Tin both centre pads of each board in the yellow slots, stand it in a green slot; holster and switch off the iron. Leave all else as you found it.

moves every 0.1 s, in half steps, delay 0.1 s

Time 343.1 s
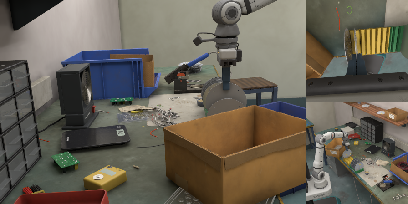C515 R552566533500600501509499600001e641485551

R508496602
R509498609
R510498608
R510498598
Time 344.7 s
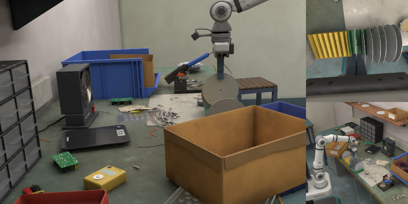C515 R556568571500600501509499600001e645484559

hold
hold
hold
R501508502
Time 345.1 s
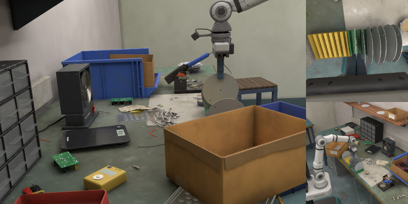C515 R556568571500600501509499600001e645484559

R501518502
R500526500
R500528500
R500528500
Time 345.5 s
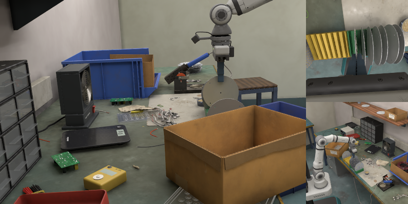C515 R556572571500600501509499600001e643484560

R500526500
R500520500
R500514500
hold
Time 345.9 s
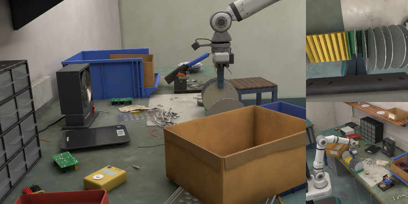C515 R556577571500600501509499600001e642485560

R500502500500500500513
hold
hold
hold
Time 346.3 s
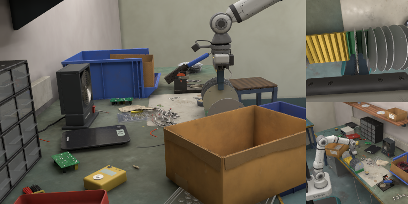C515 R556578571500600501509499600014e641485560

hold
hold
hold
hold
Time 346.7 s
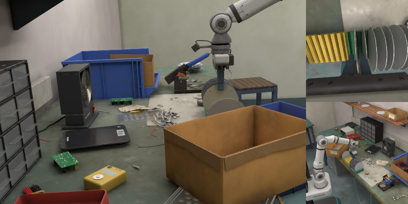C515 R556578571500600501509499600014e642485560

hold
R500484500
R501466502
R502444506
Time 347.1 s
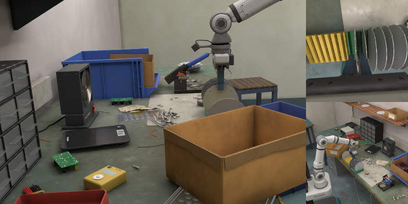C515 R556577571500600501509499600014e642485560

R501432517503498500528
R502440549506496501500
R506458579508494504500
R504478600509494505500
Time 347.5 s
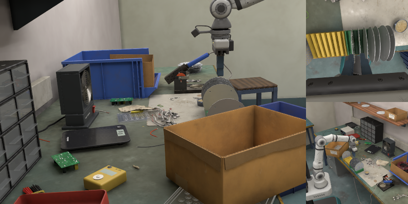C515 R556564576499600503508497600020e646484560

R505492608512492506500
R504500610513492507500
R506500612513492507500
R506498612515492506500
